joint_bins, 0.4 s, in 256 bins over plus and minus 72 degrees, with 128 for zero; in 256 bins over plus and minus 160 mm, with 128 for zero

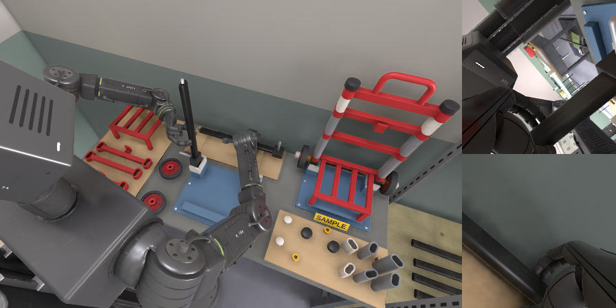R joints 44 11 -53 64 16 -50 35, 652 -47 31, 12 2 -99, 97 21 12, 43, tips 13 12 104, 20 67 106, 5 67 105, -8 33 56, -18 33 50. L joints 82 49 -110 94 -1 69 -24, 430 62 233, 20 -98 -7, 98 20 0, 26, tips 12 -19 104, 19 -59 105, 5 -59 105, -8 -36 47, -18 -35 43. Torso joints 693. Base. Camera 71 -330 890, 47 31 -83, 54 -84 0

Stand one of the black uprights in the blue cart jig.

128 128 128 128 128 128 128 134 128 128 128 128 128 128 128 128 128 128 128 128 128 128 128 127 127 128 127 128 128 127 38 128 128 128 128 128 128 128 128 128 128 128 128 128 128 128 128 128 128 128
